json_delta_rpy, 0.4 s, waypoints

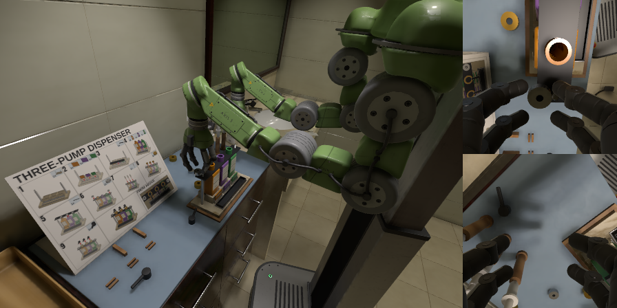R 449 -296 183, 0 0 -100, -58 81 0, 60, tips 18 -38 146, 18 38 146, -18 38 146, -18 -38 147. L 502 44 193, 0 0 -100, -96 27 0, 24, tips 18 20 147, 18 -20 147, -18 -19 147, -18 20 147. Base. Camera 287 656 650, 15 -84 -52, -97 -22 8

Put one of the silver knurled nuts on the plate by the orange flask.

{"right": {"position": {"x": -0.2, "y": 0.0, "z": 0.1}, "grip": 0.48, "thumb": {"thumb_x": 0.0, "thumb_y": -0.2, "thumb_z": 0.0}, "index": {"index_x": 0.0, "index_y": 0.4, "index_z": 0.0}, "middle": {"middle_x": 0.0, "middle_y": -0.1, "middle_z": 0.0}, "ring": {"ring_x": 0.0, "ring_y": -0.5, "ring_z": 0.0}}, "left": {"position": {"x": -0.4, "y": 0.4, "z": -15.0}, "rotation": {"roll": 0.0, "pitch": -0.1, "yaw": 0.0}, "thumb": {"thumb_x": 0.0, "thumb_y": 0.1, "thumb_z": 0.0}, "index": {"index_x": 0.0, "index_y": -0.3, "index_z": 0.0}, "middle": {"middle_x": 0.0, "middle_y": -0.2, "middle_z": 0.0}, "ring": {"ring_x": 0.0, "ring_y": 0.3, "ring_z": 0.0}}, "base": {"forward": -0.1, "left": 0.0, "turn_left": 0.0}}
